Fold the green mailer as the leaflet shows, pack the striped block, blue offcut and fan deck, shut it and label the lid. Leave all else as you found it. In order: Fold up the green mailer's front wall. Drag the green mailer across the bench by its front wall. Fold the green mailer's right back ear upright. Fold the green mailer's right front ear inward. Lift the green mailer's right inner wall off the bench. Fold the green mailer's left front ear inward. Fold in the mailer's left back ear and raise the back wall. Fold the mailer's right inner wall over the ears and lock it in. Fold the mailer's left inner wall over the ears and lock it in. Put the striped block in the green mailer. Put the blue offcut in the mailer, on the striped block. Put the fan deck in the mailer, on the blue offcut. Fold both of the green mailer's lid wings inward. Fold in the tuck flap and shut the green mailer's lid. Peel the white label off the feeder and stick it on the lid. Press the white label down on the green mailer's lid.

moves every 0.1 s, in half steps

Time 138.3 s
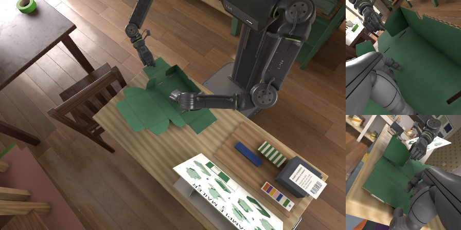C567 R443767434517594470547466419019t514517591i514561591m505536562r492534556l482533550e462703518 L481766377499600500558501419062t512512602i513412604m505463562r492467556l482467550e565713353

R506484493495500497500
R506476491495500497500
R509466488t500503499
R513460483t500504498 Li501513503
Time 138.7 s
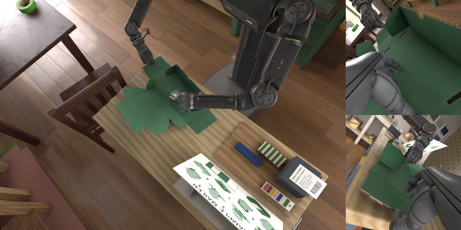C567 R444763434519593468546463420021t513515592i514561591m505536562r492534556l482533550e462702519 L480766377499600501558501419063t513512602i513412604m505463562r492467556l482467550e565713353

R519458474498500499500t500505498
R524460465497500497500
R532468457499500498500t500506498
R536478452500500500500e491494487
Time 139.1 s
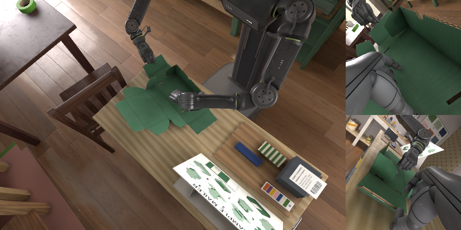C567 R447755429519592467546462420018t513518588i514561591m505536562r492534556l482533550e461700520 L481766378499600500558501419062t512513602i513412604m505463562r492467556l482467550e565713353

R529492460t501505500
R517502476t501503502
hold
Rt501498504
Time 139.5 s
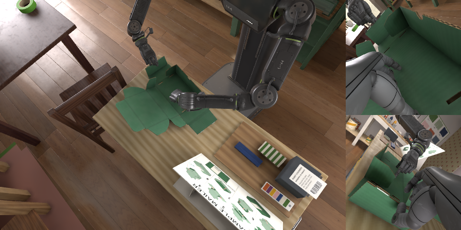C567 R450754425518593467546462420012t514525587i514561591m505536562r492534556l482533550e460699519 L481766377499600500558501419062t512512602i513412604m505463562r492467556l482467550e565713353

Rt500495505
Rt500493505 Lt499494501
Rt500491505
Rt500490506
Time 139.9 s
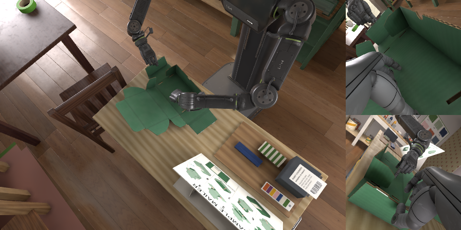C567 R450753426518593467546462420013t514523588i514561591m505536562r492534556l482533550e460699519 L481766377499600500558501419062t512512602i513412604m505463562r492467556l482467550e565713353

Rt500490506
Rt500490505
Rt500490505
Rt500491505
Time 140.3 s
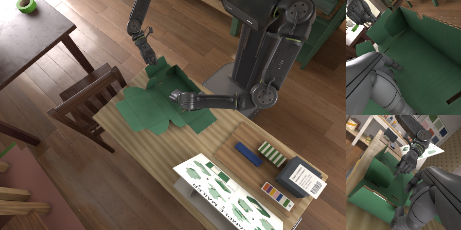C567 R450753426518593467546462420019t514518589i514561591m505536562r492534556l482533550e460698519 L481766377499600500558501419062t512512602i513412604m505463562r492467556l482467550e565713353

hold
hold
Rt500496504
Rt500497504
hold
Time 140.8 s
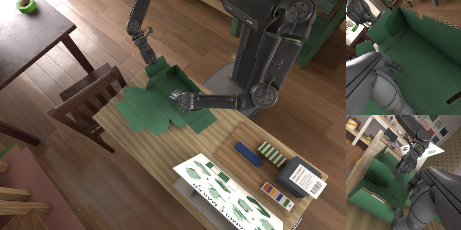C567 R449753426518593467546463420021t513515590i514561591m505536562r492534556l482533550e460698519 L481766377499600500558501419062t512512602i513412604m505463562r492467556l482467550e565713353

Rt501498503
R504514493t501499503 Li502513503
Lt500494501
Rt501499503
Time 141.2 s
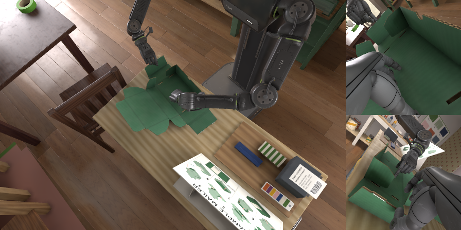C567 R449753426518593467546463420019t514517589i514561591m505536562r492534556l482533550e460698519 L481766377499600500558501419062t512512602i513412604m505463562r492467556l482467550e565713353

hold
Rt501499503
hold
Lt500494502
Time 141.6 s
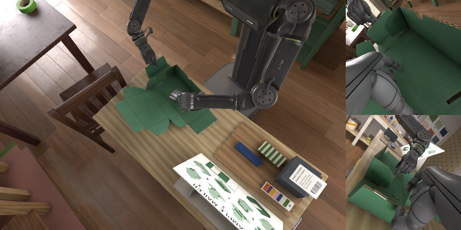C567 R450753426518593467546462420017t514519588i514561591m505536562r492534556l482533550e460699519 L481766377499600500558501419062t512512602i513412604m505463562r492467556l482467550e565713353

hold
Lt500493502
Rt500496504
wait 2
Rt500495504
Lt500494501
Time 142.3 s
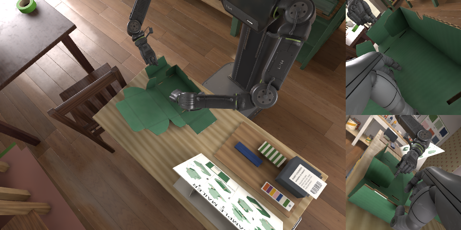C567 R450753426518593467546462420017t514520588i514561591m505536562r492534556l482533550e460699519 L481766378499600500558501419062t512512602i513412604m505463562r492467556l482467550e565713353

hold
Rt500495504
Lt500493501i502513503
hold
Lt500493502
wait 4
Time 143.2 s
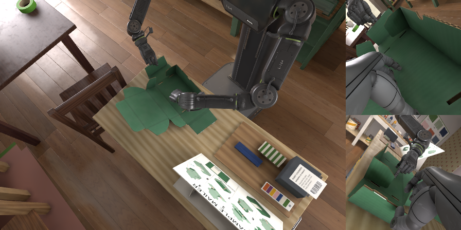C567 R450753426518593467546462420018t514519589i514561591m505536562r492534556l482533550e460698519 L481766378499600501558501419062t512512602i513412604m505463562r492467556l482467550e565713353

Rt501495503 Lt500493501
Lt500494501
R495512505 L505522497
R487514519 L505520497t500493502
R478522529502500499500
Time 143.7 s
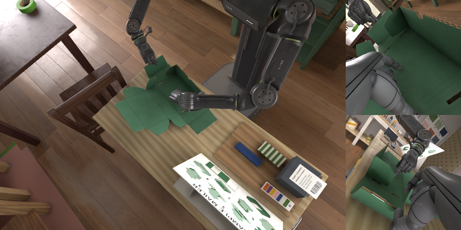C567 R448754428518593467546462420021t514515590i514561591m505536562r492534556l482533550e460698519 L480766377499600501558501419062t513513602i513412604m505463562r492467556l482467550e565713353

R477528533504500499500
R476534535507500504500t501500501
R474538536511500507500
R480542528511500507500t500503499 Lt499494501
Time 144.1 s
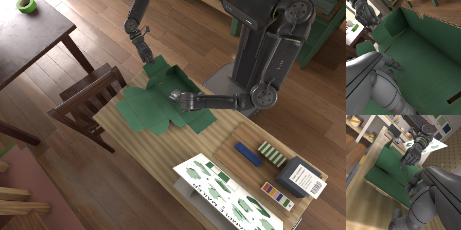C567 R443760434516594471547467418022t515515591i514561591m505536562r492534556l482533550e461699520 L480766377499600500558501419062t513512602i514412604m505463562r492467556l482467550e565713353

R491546512511500505500t499503499
R509538490
R519522474 L506520500t499494501
R523496469500500500500t500501500
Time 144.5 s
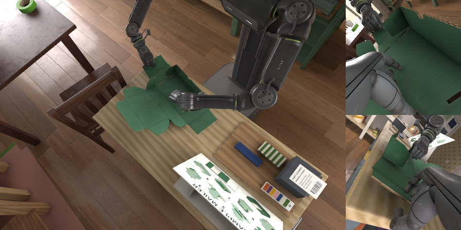C567 R444766433515596475548470417019t514517590i514561591m505536562r492534556l482533550e461701518 L480766377499600500558501419062t513512602i513411604m505463562r492467556l482467550e565713353

R520472472496500499500
R519460474 Li501513503
R521460475495500497500e494484500
R522466471498500499500 Lt499494501
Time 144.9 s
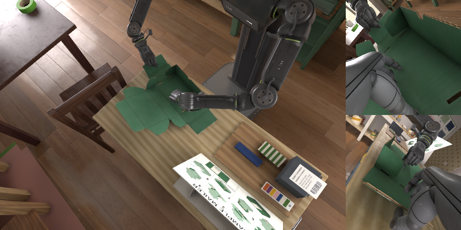C567 R448760428516595472547468418019t514518590i514561591m505536562r492534556l482533550e461700518 L481766377499600500558501419062t513512602i513411604m505463562r492467556l482467550e565713353

R520472470500500500500 Li501513503
R516482477 Lt499494501
R510492486
Rt500501500 Lt499494501
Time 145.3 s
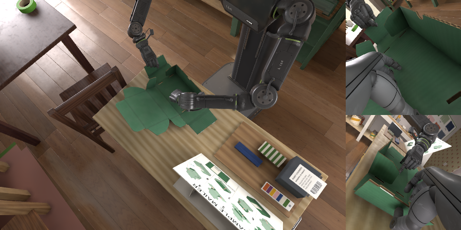C567 R450757425516595473547468418019t514517590i514561591m505536562r492534556l482533550e460698517 L481766377499600500558501419062t513512602i513411604m505463562r492467556l482467550e565713353

Lt498494501
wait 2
Li501513503
hold
R503500497
Rt500502500
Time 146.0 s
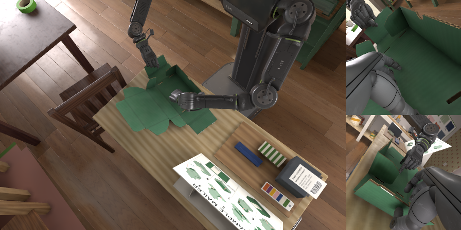C567 R450757425516595473547468418019t514517590i514561591m505536562r492534556l482533550e460699517 L481766377499600500558501419062t513512602i513412604m505463562r492467556l482467550e565713353

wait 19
Li500513503
hold
hold
Li501513503
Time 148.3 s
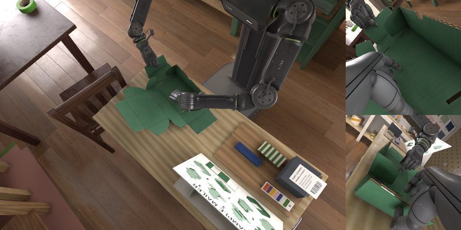C567 R450757425516595473547468418018t514518591i514561591m505536562r492534556l482533550e460699517 L481766377499600500558501419062t512512602i513411604m505463562r492467556l482467550e565713353

Rt501501500
hold
hold
hold
hold
Rt500501500
Lt499494501
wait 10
R506500493507500504500t500500499i500495500
R510502486512500507500t500499500 L504522499
R513506483524498513500t500500501
R513510483530498518500t500500501i501495500 L504524499
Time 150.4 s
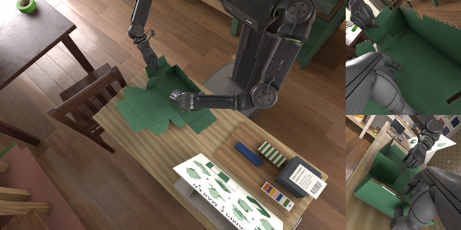C567 R451757424513597479549475416017t514517591i514557591m505536562r492534556l482533550e459698516 L481766377499600500558501419062t513512602i513412604m505463562r492467556l482467550e565713353

R507512488536500522500
R505510491536500522500t500500499i500496500 Li501513503
R501506498529502516500i500496500
R497504503520500511500i500496501
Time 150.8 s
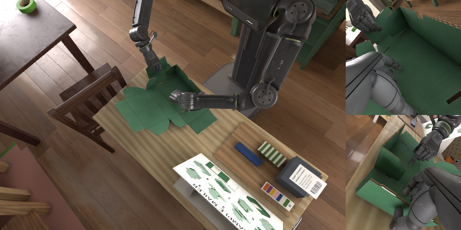C567 R452759423502600496550496414015t514517591i515552591m505536562r492534556l482533550e456695510 L481766377499600500558501419062t513512602i513412604m505463562r492467556l482467550e565713353

R494502509512500507500i501495500
R493502511507500504500i501495500
R495498509i501495500
R498494506504500501500i500495500
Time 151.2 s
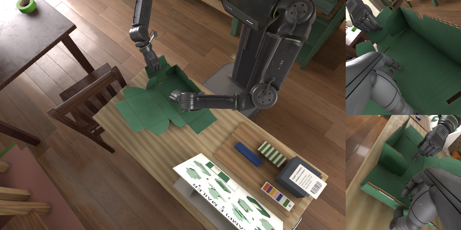C567 R451759425498600504550504414012t514517590i516546592m505536562r492534556l482533550e455694510 L481766377499600500558501419062t513512602i513411604m505463562r492467556l482467550e565713353

R502480499507500504500t500503500i500498499
R506466491511500507500t501510498i501494495m500500498r500500498l500500499
R514450477516500510500t502517495i503489491m500500497l500500498
R523442467522500512500t502519492i503486489r500500497
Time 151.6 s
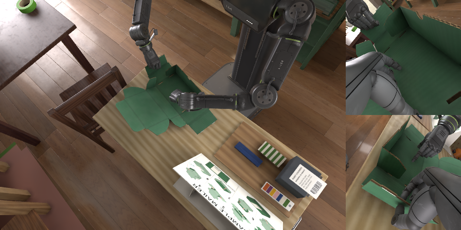C567 R451754424495599509550511414000t514525589i517538587m505536560r492534554l482533549e454692509 L481766377499600500558501419062t513512602i513412604m505463562r492467556l482467550e565713353

R534442451527500515500i502491493m500500497l501500498e479472432
R543448441529500516500t503520490i503486491r500500498l501501498e480474414
R547462432528500518500m500500497r500500498e484478398
R549476432525500515500t503520488i503486489l500500498e490480398
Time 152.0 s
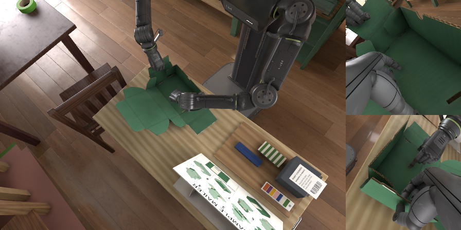C567 R457746416486596525548529417000t514526591i517537588m505536557r492535554l483533547e451688496 L481766377499600500558501419062t513512602i513412604m505463562r492467556l482467550e565713353

R537488448518500511500m500500497r500500498l500500498e495478420
R523496467e497478449 Lt498494501
Rm500500498r500500498l500500498e498488483
hold
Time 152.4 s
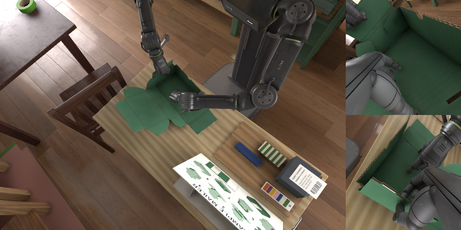C567 R462744410481593533547538420000t514526592i517537589m506537555r492536553l483533545e450684485 L481766377499600500558501419062t513512602i513411604m505463562r492467556l482467550e565713353

hold
Rt503521486i504486487m500501499r500500498l500501499
hold
hold
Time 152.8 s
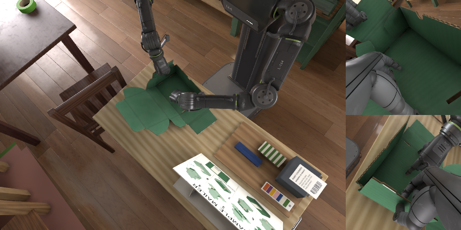C567 R462744410481593532547538420000t514526592i517537589m506538553r492537552l482534543e450684485 L481766377499600500558501419062t513512602i513411604m505463562r492467556l482467550e565713353

Rr499500498l500501500
hold
hold
hold
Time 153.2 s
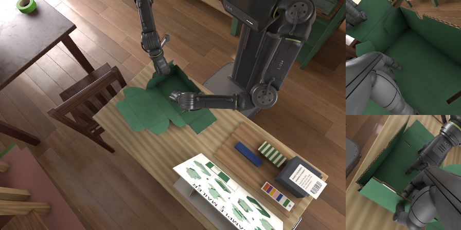C567 R462744410481593532547537420000t514526592i517537590m506538553r491538551l482535543e450684485 L481766377499600500558501419062t513512602i513411604m505463562r492467556l482467550e565713353

hold
hold
hold
hold
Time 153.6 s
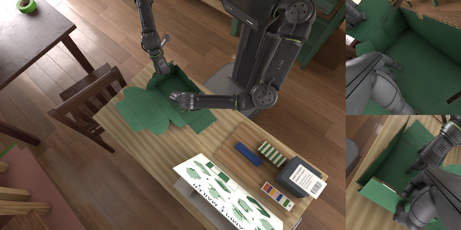C567 R462744410481593532547537420000t514526592i517537590m506538553r491538550l482535543e450684485 L481766377499600500558501419062t513512602i513411604m505463562r492467556l482467550e565713353

hold
hold
hold
Ri504486485m500500499r500500499
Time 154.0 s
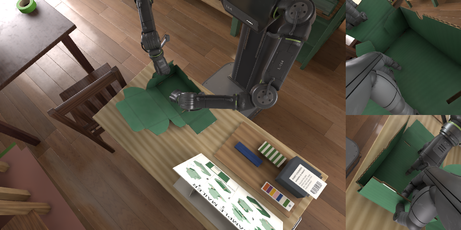C567 R462744410481593532547537420000t514526592i517537590m506538553r491538550l482535543e450684485 L481766377499600500558501419062t513512602i513411604m505463562r492467556l482467550e565713353

hold
hold
hold
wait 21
R491500510489502493500t502517490i503487488 L504522499
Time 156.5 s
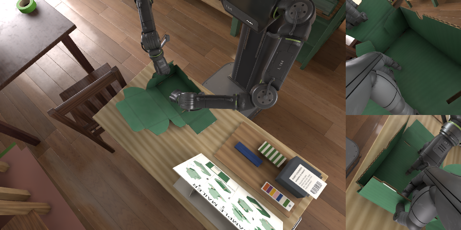C567 R462744410481593532547537420000t514526592i517537590m506538552r491538549l482535543e450684485 L481766377499600500558501419062t513512602i513411604m505463562r492467556l482467550e565713353

R481500524478502488500t501507497i501495496 L504520499
R468506543466502479500t500499500i500501500
R461510554457500474500
R459510551452500471500t500498500i499502501
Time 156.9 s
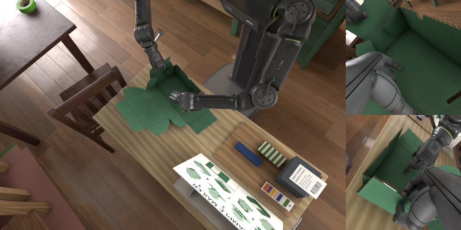C567 R458745416493599513550515415001t514525592i517539590m506538552r491538549l482535543e451686499 L481766377499600500558501419062t513512602i513411604m505463562r492467556l482467550e565713353

R466502543451502473500t500497500i499502501
R471474530458506478500t500495499i499506501m500500501r500500501l500500501
R480448521469508483500t500493500i498515501m500499504r500498503
R489450511482506491500t500490499i498518500m500498505r501497504l500498504
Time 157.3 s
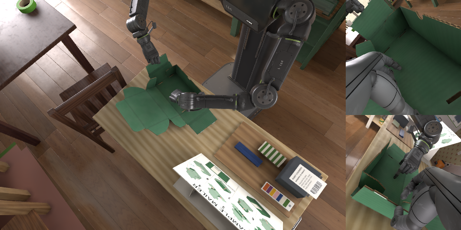C567 R453740421505599489547488413012t514518592i515549592m506537555r491537551l482535544e455688514 L481766377499600500558501419062t513512602i513411604m505463562r492467556l482467550e565713353

Rt499494499i498515500m500499506r501498503l500499503
Rt500499499m500500505
Rt500503499m500501504r500499501l501499502
R501500498t501504500m500501503l501499503
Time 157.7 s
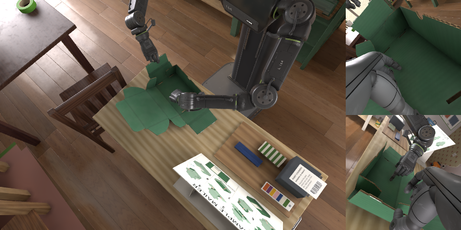C567 R453738421506599487547486413020t514516590i514560591m506537561r492535554l482533548e455687516 L481766377499600500558501419062t513512602i513411604m505463562r492467556l482467550e565713353

hold
Rr500499501
hold
L504518499t499493503i501513504
R513498483502500501500r500500501 L504494499t500489501i500513499
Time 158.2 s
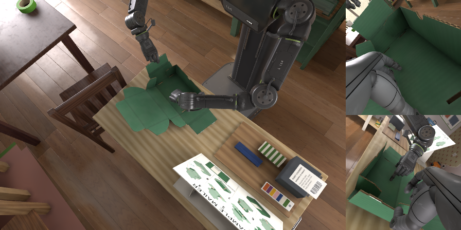C567 R453738421506599487547486413018t514518591i514561591m506537562r492534555l482533550e455687516 L481766377499600500558501419062t513512603i513412604m505463562r492467556l482467550e565713353

R527492462504498501500 L506462500t501483496i500517491
R540490442506496502500e483500446 L512422493497490497500t500483490i500515489
R548492436506494502500e482500435 L521388485495478497500t500488488i500509489
R548502436507494504500 L536382474491460494500t501490492i501509495
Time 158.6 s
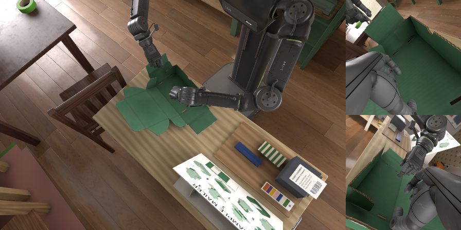C567 R459737412506599491549489413018t514518591i514561591m506537562r492534556l482533550e453687509 L482753376501600498564498423032t513492593i513432593m505463562r492467556l482467550e568709349

R545516440506492508500 L548396467492446492500t501490496i501507498
R538536444507492512500 L559426464495438495500t500491499i501508497m500500499r500500498l500500499
R530554450507490514500 L569458465502436501500t500497499i500503499m500501500r500499500l500499500
R521566460507492512500 L579482467506436508500t500499499i500501500l500500501
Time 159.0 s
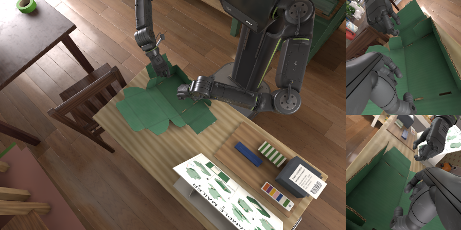C567 R465743402500600496554496416018t514518591i514561591m506537562r492534556l482533550e452690497 L492741369504600497587495451019t513483591i514440591m505463562r492466555l482467550e580703342

R516572471505494512500 L588492472507436514500m500500501r500500501l500500501
R510578484 L588496482506440516500i500502500
R505584495501498504500e510532478 L582498497506444516500t501492498i502510497m500500498r500500498l500500498
R502584501 L567506512504454516500t500499500i500499500m500500499r500500499l501500500
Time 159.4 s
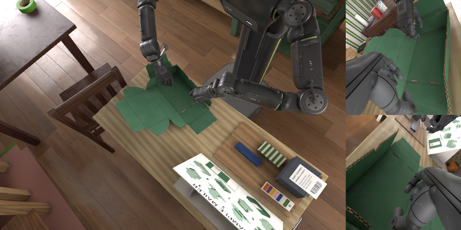C567 R466757399497600498556500417018t514518591i514561591m506537562r492534556l482533550e453695491 L507740367495600500599505484013t514479589i515445590m505463561r492466555l482467549e601703340

R501580502 L552516524503460513500i499497501m500500501l501500500
R501570502 L537530531501466511500t500503501m500500501r500500501l500500501
R501554502 L527544532502470509500
R499540502 L519552528500476508500
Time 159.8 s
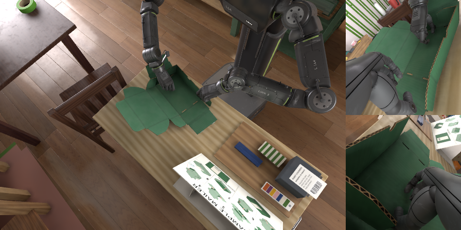C567 R466768399497600498556500417018t514518591i514560591m506537562r492534556l482533550e455701489 L513746371488599500599512504017t514482590i514440591m505463562r492466555l482467550e610706343

R501528502 L513552522498484506500
R501522502 L507548514499490504500
R501522502i500500502 L500542506
Rt500501501i500500502 L498538501
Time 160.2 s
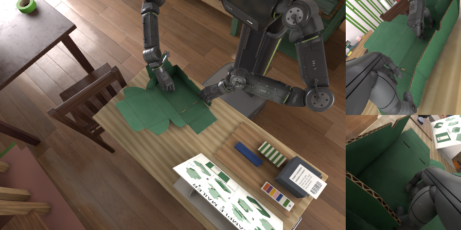C567 R466769399496600497556500417018t514518589i514561589m506537562r492534556l482533550e455701488 L514753374486599499598514510017t514482590i514440591m505464562r492466556l482467550e613712347

Rt500504500i500496501m500500499r500500498l500500499 L498534501
Rt500508499i501493499m500500497l500500498 L498526501
Rt500509499i501492499r500500497
Rt501507500i501494500m500500497l501500498
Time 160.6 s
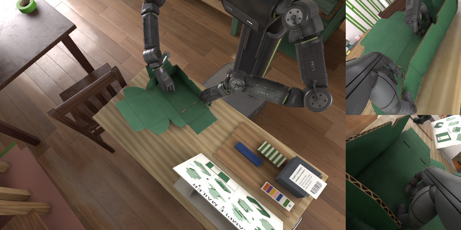C567 R466769399496600497556500417011t514524587i515556588m506537559r492534553l482533548e455702488 L514758373486599498598514510017t514482590i514440591m505464562r492466556l482467550e613714348

Rt501503502i500497502m500500497r500500498l501501498
Rt501499503i500500503r500500498
Rt500497503i499501503m500500497r500500498l500500498
Rt500496503i499502503r500500498l500500498
Rt500495503i499503503r500501498l500501499
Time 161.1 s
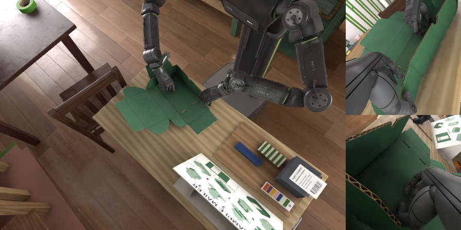C567 R466769399497600497556499417009t514525587i515556588m506537555r492534550l482533545e455702488 L514757374486599498598514510017t514482590i514440591m505464562r492466556l482467550e613714349

Rm500500501r500501500l500501501 L498500499
Rt500494503i499504503m500500502r500500501l500500502
Rm500500503r500500502
Rm500499503r500500502l500499502
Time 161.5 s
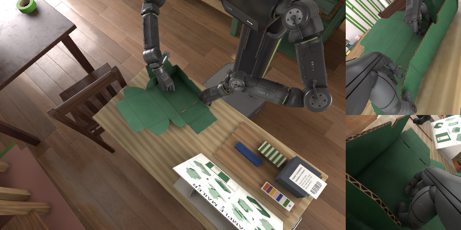C567 R466769399497600497556499417009t514525587i515556588m506537558r492534551l482534547e455702488 L514758373486599498598514510017t514482590i514440591m505464562r492466556l482467550e612714348

Rr500500502
Rm500500502r500500502l500500502
Ri499505504 L498502501
R500518506 L495510505
R501520504m500500501r500500501 L494518507
